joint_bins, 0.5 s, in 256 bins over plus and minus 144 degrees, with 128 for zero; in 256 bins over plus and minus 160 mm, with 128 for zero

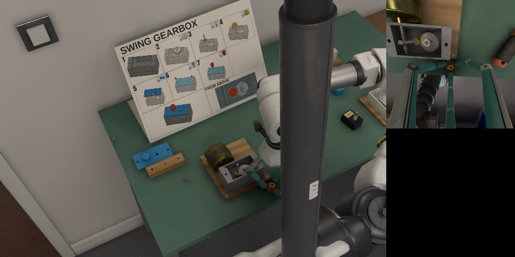R joints 120 60 -101 138 -79 87 14, 332 -171 20, 0 0 -100, -46 -89 0, 28, tips 0 -20 199, 18 10 199, -18 10 199. Torso joints 220. Base. Camera -141 218 1055, 57 -22 -79, -44 -89 -7

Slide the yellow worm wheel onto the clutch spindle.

128 128 128 128 128 128 128 16 128 132 128 124 125 128 133 125 128 128 128 128 128
